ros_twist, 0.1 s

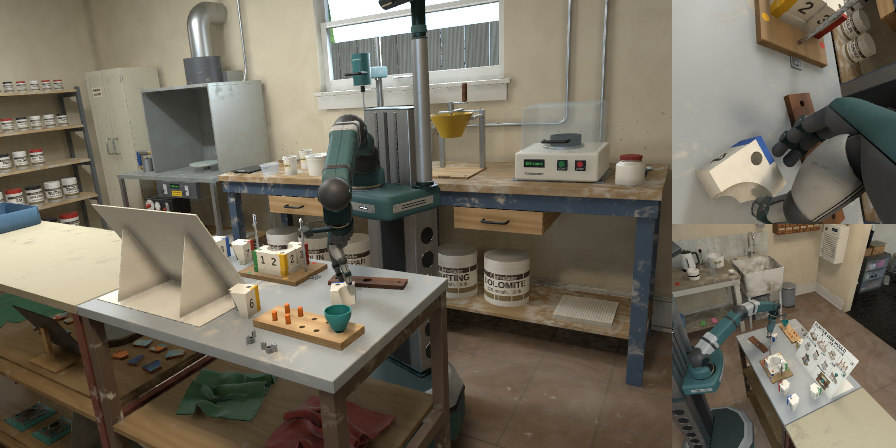R 476 426 881, -6 29 -96, -41 -88 -24, 43, tips 15 18 124, 24 76 126, 7 76 126. Base. Camera 1182 1421 1346, -55 -79 -26, -81 59 -8

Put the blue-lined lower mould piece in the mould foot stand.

twist: {linear: {x: 0.002, y: -0.002, z: -0.072}, angular: {x: 0.00, y: 0.00, z: 0.00}}
gripper: {position: 0.043}
thumb: {thumb_x: 0.000, thumb_y: 0.000, thumb_z: 0.000}
index: {index_x: 0.000, index_y: 0.000, index_z: 0.000}
middle: {middle_x: 0.000, middle_y: 0.000, middle_z: 0.000}
cmd_vel: {linear: {x: 0.000, y: 0.000}, angular: {z: 0.00}}
